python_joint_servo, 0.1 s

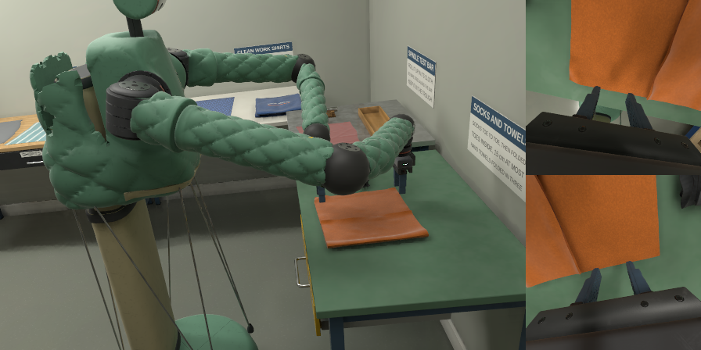R joints 75 23 -92 86 76 -82 -117, 823 6 886, 0 0 -100, -2 100 0, 46. L joints 79 31 -104 121 70 -79 95, 558 0 887, 0 0 -100, 2 -100 0, 46. Torso joints 765. Base. Camera 445 -1346 1617, -5 90 -43, 99 0 -11
right.servo_j([1.310, 0.405, -1.597, 1.506, 1.327, -1.423, -2.044])
right.gripper.move(0.046)
left.servo_j([1.374, 0.538, -1.815, 2.117, 1.227, -1.372, 1.660])
left.gripper.move(0.046)
torso.move(0.765)
base.move(0.000, 0.000, 0.000)

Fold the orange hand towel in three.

right.servo_j([1.302, 0.317, -1.597, 1.451, 1.320, -1.429, -2.020])
left.servo_j([1.372, 0.644, -1.831, 2.162, 1.209, -1.357, 1.605])
